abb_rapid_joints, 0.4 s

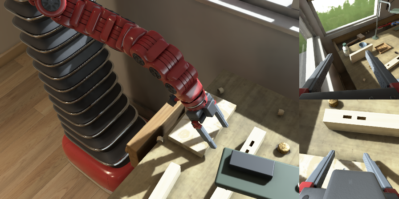R joints 27 8 -24 16 -31 -22 -14, 695 -83 37, 49 14 -86, 11 -99 -10, 70. L joints 31 11 -20 30 10 -35 137, 728 211 412, 86 -35 -38, -40 -91 -8, 80. Torso joints 887. Camera 924 -590 846, -45 46 -76, 77 63 -8
T_ROB_R: MoveAbsJ [26.9,7.8,-24.4,15.8,-31.2,-22.3,-13.9], vmax, fine, tool0;
T_ROB_R: g_MoveTo 69.7;
T_ROB_L: MoveAbsJ [30.6,11.4,-19.9,30.2,9.7,-35.2,137.4], vmax, fine, tool0;
T_ROB_L: g_MoveTo 80.0;
Set_torso [887.5];

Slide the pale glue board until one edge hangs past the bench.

T_ROB_R: MoveAbsJ [23.7,5.5,-24.5,18.1,-34.0,-22.2,-13.7], vmax, fine, tool0;
